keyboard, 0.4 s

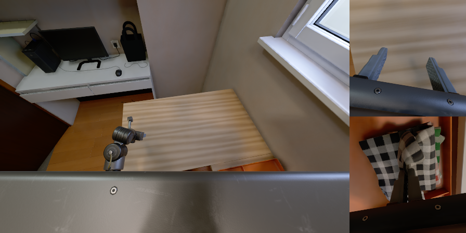R 586 762 -29, 7 97 -23, 18 -24 -95, 4. L -234 699 300, 3 91 42, 98 5 -18, 70. Base. Head 0 58. Camera 844, 0 85 53, 100 0 0

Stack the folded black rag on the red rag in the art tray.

R> f3 w2 j1
